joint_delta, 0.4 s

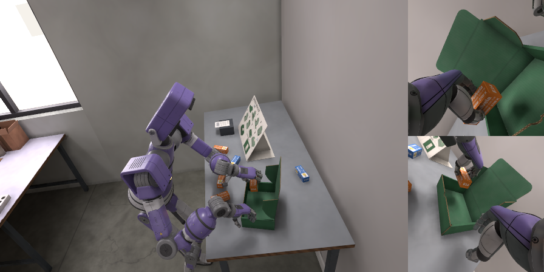R joints 35 31 -15 124 43 -83 -14, 452 -148 130, 13 -5 -99, 70 72 5, 48, tips 15 15 124, 21 78 125, 4 78 125, -12 80 122. L joints 50 17 -51 121 -21 -108 34, 475 97 155, 21 41 -89, -97 0 -23, 34, tips 15 -21 124, 21 -70 126, 4 -71 125, -13 -70 121. Torso joints 467. Base. Camera 644 -919 1226, -30 76 -58, 95 24 -17

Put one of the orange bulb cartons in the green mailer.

R500500500500501500500501t500500500i500500500m500500500 L518461494360484606542485t500493499i500504499m500501500r501500500 B500500500
